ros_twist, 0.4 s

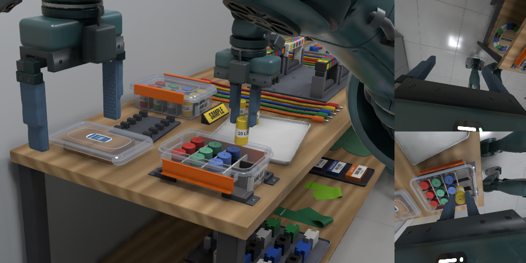R 386 -49 882, 0 1 -100, -100 0 0, 24. L 397 380 1000, 0 0 -100, 0 -100 0, 110. Base. Camera 3 802 1213, 46 -81 -36, -86 -50 4

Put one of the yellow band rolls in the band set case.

right_twist: {linear: {x: -0.024, y: 0.092, z: -0.047}, angular: {x: 0.00, y: 0.00, z: 0.00}}
right_gripper: {position: 0.022}
left_twist: {linear: {x: 0.000, y: 0.000, z: 0.000}, angular: {x: 0.00, y: 0.00, z: 0.00}}
left_gripper: {position: 0.110}
cmd_vel: {linear: {x: 0.000, y: 0.000}, angular: {z: 0.000}}
